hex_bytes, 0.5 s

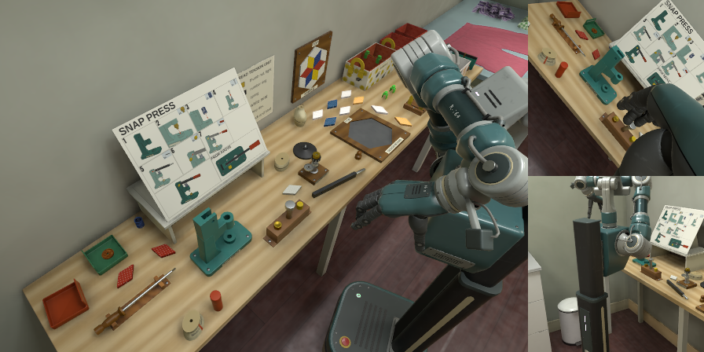R 233 537 336, 0 100 0, -91 0 42, 95, tips 15 -12 123, 20 106 124, 4 91 124, -13 97 123, -28 102 104. Base. Camera 1771, 1 75 67, 100 -1 0

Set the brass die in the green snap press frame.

8008008008008008004008008008007DD8007FE82068F5FA8265FC56584A5665BE800800800
